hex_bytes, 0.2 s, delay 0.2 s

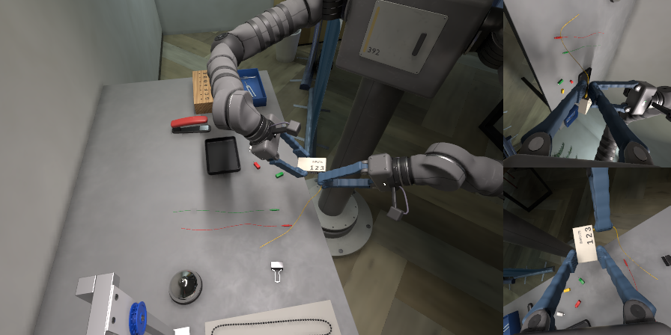R 128 566 460, 67 74 3, -19 21 -96, 38. L 182 569 407, -80 54 26, -57 -82 -6, 4. Camera 756, 0 78 62, 100 0 0

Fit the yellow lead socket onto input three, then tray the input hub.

800800800800800800FFE7C97FD802800800800FFF
